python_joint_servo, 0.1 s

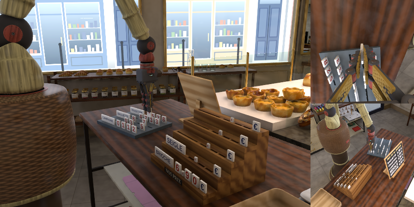R joints 4 18 42 93 2 27 -99, 548 -35 146, 1 1 -100, -100 -6 -1, 5. Torso joints 372. Base. Camera -116 -1021 473, 56 79 -25, 81 -58 -2
arm.servo_j([0.076, 0.310, 0.729, 1.622, 0.028, 0.463, -1.733])
arm.gripper.move(0.005)
torso.move(0.372)
base.move(0.000, 0.000, 0.000)

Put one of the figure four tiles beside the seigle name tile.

arm.servo_j([0.186, 0.290, 0.729, 1.640, 0.012, 0.470, -1.803])
arm.gripper.move(0.000)
